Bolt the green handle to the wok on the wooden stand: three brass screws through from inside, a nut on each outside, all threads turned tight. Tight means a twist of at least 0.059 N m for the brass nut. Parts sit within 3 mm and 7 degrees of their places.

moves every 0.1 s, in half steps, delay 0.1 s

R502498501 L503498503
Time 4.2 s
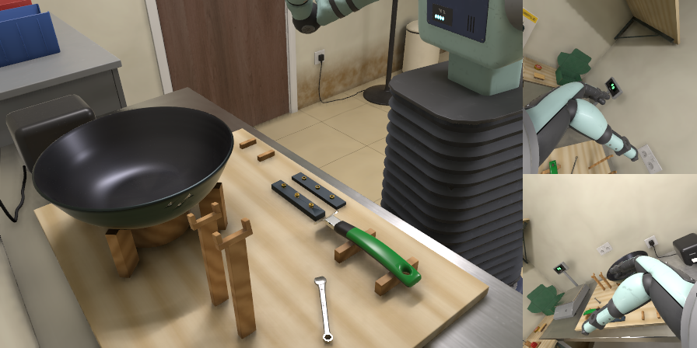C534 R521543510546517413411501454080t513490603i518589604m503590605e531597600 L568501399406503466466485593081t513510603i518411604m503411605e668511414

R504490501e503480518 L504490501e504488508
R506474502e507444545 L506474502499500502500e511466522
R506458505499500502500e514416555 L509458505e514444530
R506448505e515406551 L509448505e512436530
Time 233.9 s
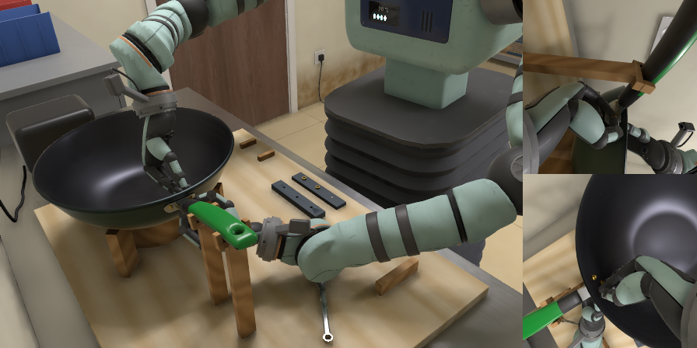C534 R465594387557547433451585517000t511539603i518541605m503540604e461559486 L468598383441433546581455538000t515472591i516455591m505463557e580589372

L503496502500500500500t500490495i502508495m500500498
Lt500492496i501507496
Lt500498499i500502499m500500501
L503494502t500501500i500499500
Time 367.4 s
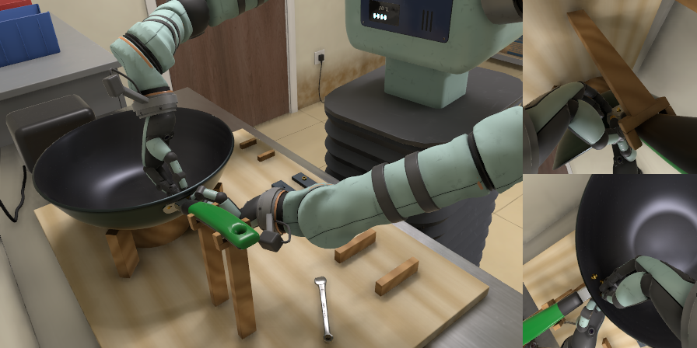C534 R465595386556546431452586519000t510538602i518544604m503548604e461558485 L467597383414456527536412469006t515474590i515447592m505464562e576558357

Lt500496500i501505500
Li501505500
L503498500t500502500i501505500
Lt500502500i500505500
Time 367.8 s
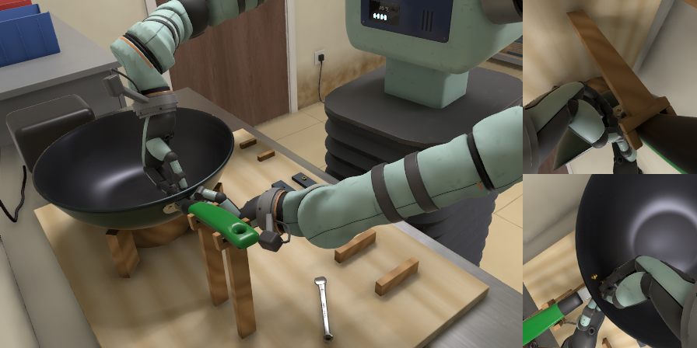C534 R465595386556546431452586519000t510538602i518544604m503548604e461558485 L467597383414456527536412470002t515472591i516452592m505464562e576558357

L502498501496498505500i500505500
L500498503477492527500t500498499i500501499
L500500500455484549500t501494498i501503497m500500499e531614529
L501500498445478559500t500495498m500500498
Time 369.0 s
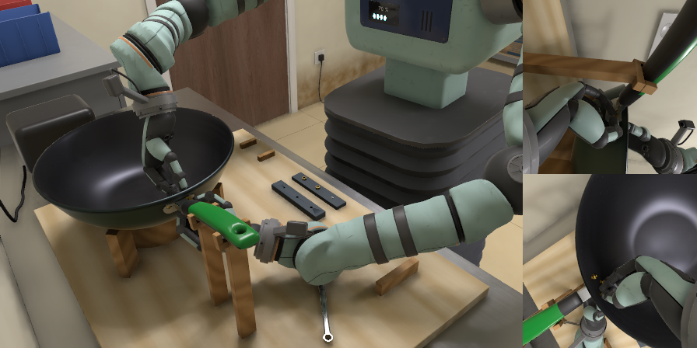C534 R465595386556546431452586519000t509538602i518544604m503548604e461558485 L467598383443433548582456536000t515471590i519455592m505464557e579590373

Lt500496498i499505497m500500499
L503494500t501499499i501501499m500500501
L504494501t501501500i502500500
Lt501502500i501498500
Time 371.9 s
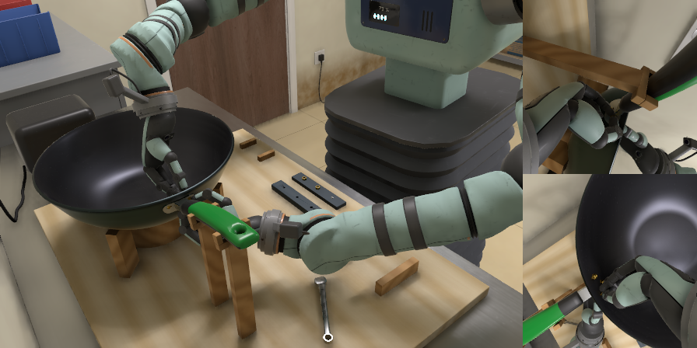C534 R465595386556546431452586519000t509538602i518544604m503548604e461558485 L467597383438434543578442524000t515471591i516455592m505464559e581586369

Lt501492496i502508495m500500498
Lt501491496m500499498
Lt500490495i501509495
hold
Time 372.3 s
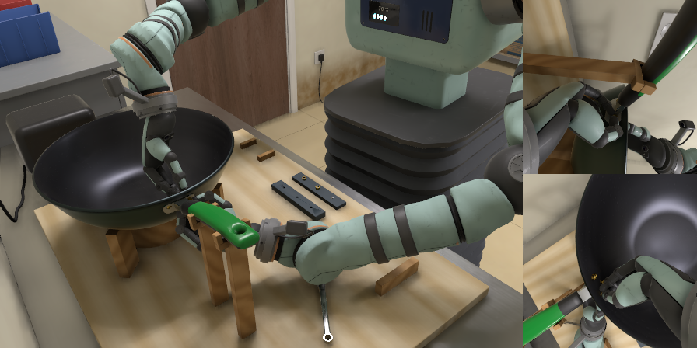C534 R465595386556546431452586519000t509538602i518544604m503548604e461558485 L467598383442434548582455536000t516470591i518455592m505463556e579590372

Lt500494498i498507496
L505490496t500499499i497502498
Lt502500500i498498500m500501501
Lt502502500i499498500
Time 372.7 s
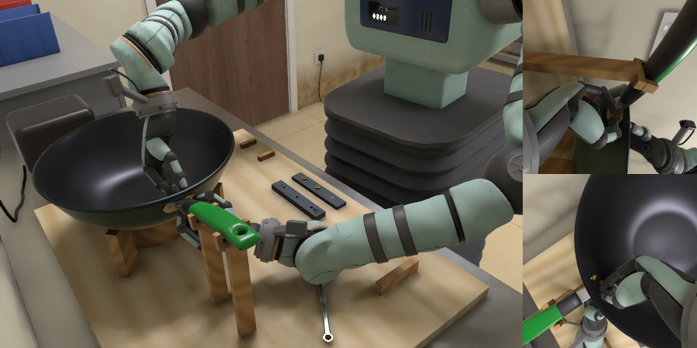C534 R465594386556546431452586518000t510537603i518544604m503548604e461558485 L467598384442434548582455536000t514471591i520455592m505463555e579590373

L504494498509504494500t501503500i500497500
L503494500533516473500t500504500i500496501
L504494501554524453500i500492501m500500501
L507496500560526445500t500501500i499493500
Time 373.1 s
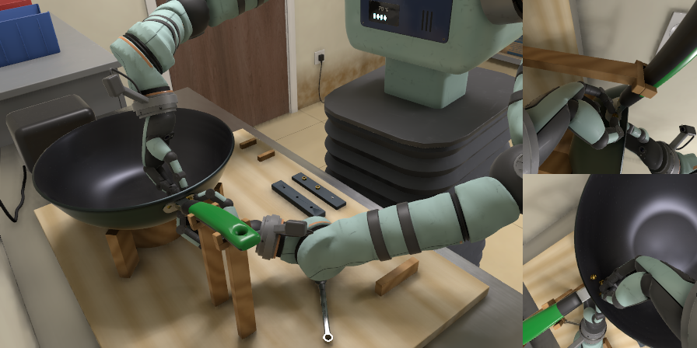C534 R465594386556546431452586518000t510537603i518544604m503548604e461558485 L467597383439434543579444526003t516473591i519452592m505464556e581587370

L504494501559524442500i498496500m500500503
L503494502556524440500t499499500i497500500m500500504
L504496501547520448500i497501500m500500504
L502494497525510471500m500500503
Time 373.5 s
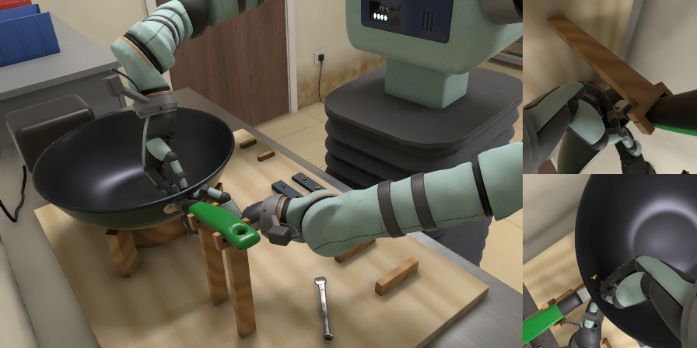C534 R465594386556546431452586519000t510538602i518544604m503548604e461558485 L467597384419448529548414481007t515474590i517446592m505464559e579567358

hold
L503496500m500500501
Li499500500
hold
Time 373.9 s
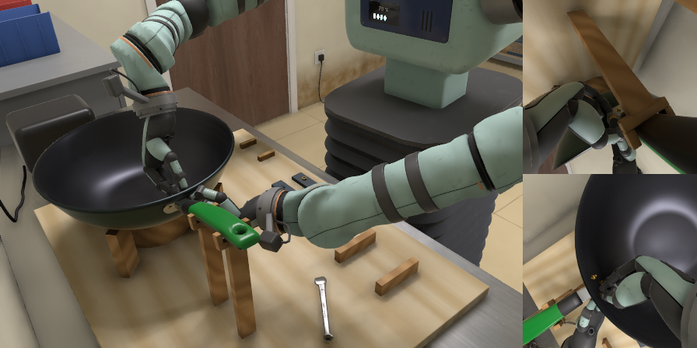C534 R465595386556546431452586519000t510537602i518544604m503548604e461558485 L467597383414456527536412469006t515474591i515447592m505464562e576558357

hold
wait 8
L502498501t500498500i500503500
L502500501t500496500i501505500
Lt500496500i501506500
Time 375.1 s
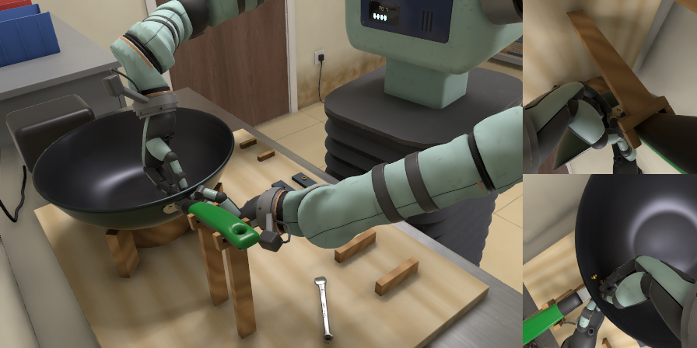C534 R465595386556546431452586519000t510538602i518544604m503548604e461558485 L467597383414456527536412469004t515473591i515448592m505464562e576558357

Lt500501500i501506500
Li500506499
L502498501496498505500t500500499i500501499
L499498502477490527500t500496498i500503498
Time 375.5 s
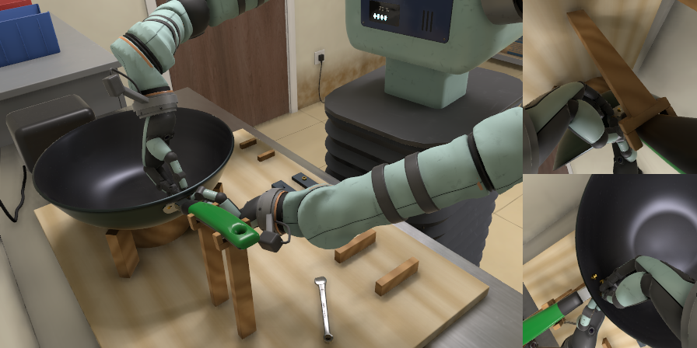C534 R465595386556546431452586519000t510538602i518544604m503548604e461558485 L467598383414456527536412469001t515473591i516455592m505464562e576558357

L500498500455482549500t501494498i501503498m500500498
L501500498443478557500
L501500498441476558500i501504498m500500497
L500500497441474558500t500494498i501505498
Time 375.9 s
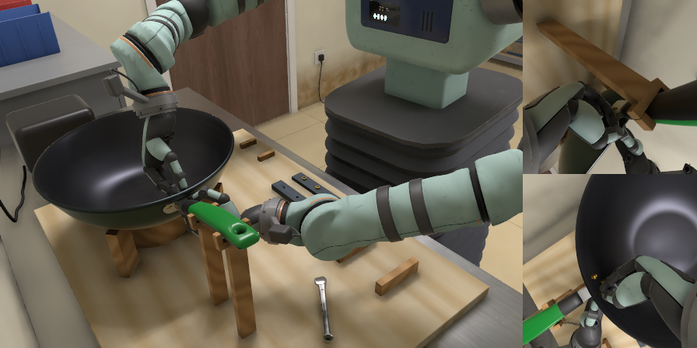C534 R465595386556546431452586519000t509538602i518544604m503548604e461558486 L467597383427441534563422499000t515472590i516455591m506464560e581576362

L501498498443474552500t500493497i501506497m500500498
L503498500464482530500m500500498
L503498500489492511500t500492496i501507496m500500498
Li501508495m500500498
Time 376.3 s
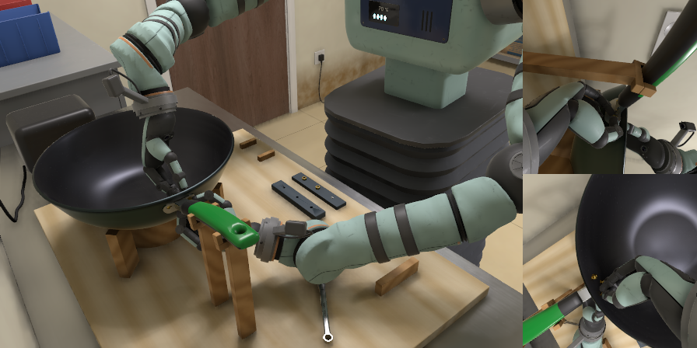C534 R465595386556546431452586519000t509538602i518544604m503548604e461558485 L467597383442434548582454535000t515471591i517455592m506464558e579589372

Lt500491496i500509495m500500498
Lt500493497i499507496
L504492498t500497499i497503498m500500501
L504490498t501500500i498499500
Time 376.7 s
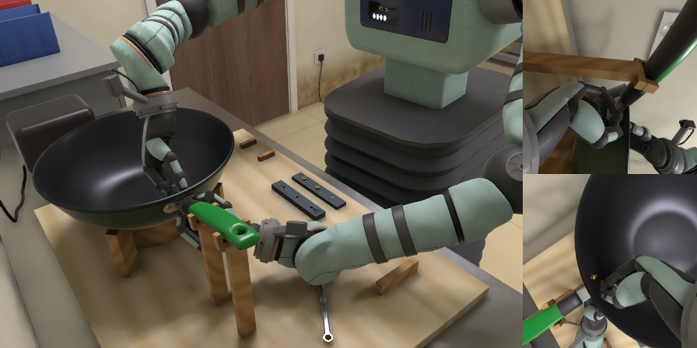C534 R465595386556546431452586518000t510537603i518544604m503548604e461558485 L467598384443433548582456536000t514471591i519455592m506464555e579589372

Lt502502500i500498500
L503494500504502498500t501503500i500497500e502500501
L504494501527512478500t500504500i500497500e512484481
L504494501550522458500t500504500i500495501
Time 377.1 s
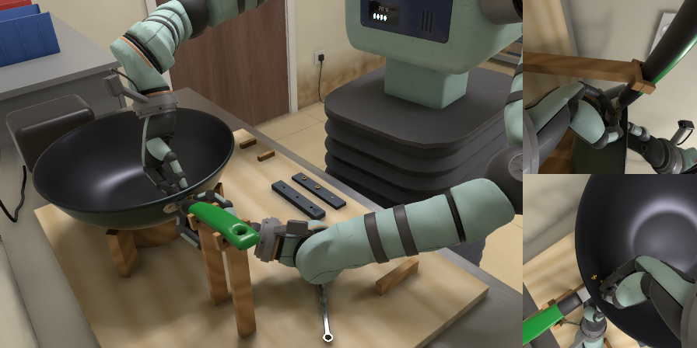C534 R465594386556546431452586518000t510537602i518544604m503548604e461558485 L467597383442433547582454535000t516472591i518454591m506464557e579589372

L506496502557526448500t500501500i500495500
L504496501558526444500i499495500m500500502
L503494502558524441500i498497500m500500504
L504494501551520443500i498499500m500500504
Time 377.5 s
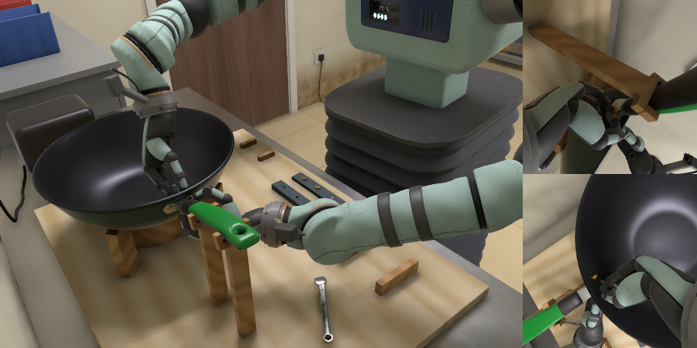C534 R465594386556546431452586519000t510538602i518544604m503548604e461558485 L467597383423443531556418489006t515474591i518448592m506464558e580569359

L504496498531512463500t499500500
L502496497i499500500m500500502
Li499500500
hold
